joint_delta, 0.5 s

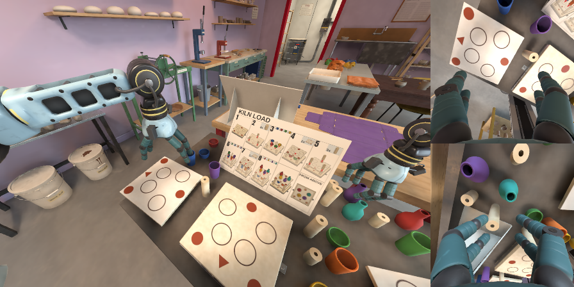R joints 102 79 -97 92 -79 92 14, 449 -428 144, -1 16 -99, -100 3 1, 44, tips 19 -30 131, 19 30 131, -19 30 131, -19 -30 131. L joints 117 47 -98 103 -70 97 -34, 448 184 245, 0 0 -100, 0 -100 0, 112, tips 19 66 131, 19 -66 131, -19 -66 131, -19 66 131. Torso joints 619. Base. Camera 138 7 551, 77 7 -63, 9 -100 0

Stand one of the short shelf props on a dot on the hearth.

R465303444207553486145500t500501500i500500500m500500500r500500500 L501500501499502502500500 T499 B500500500
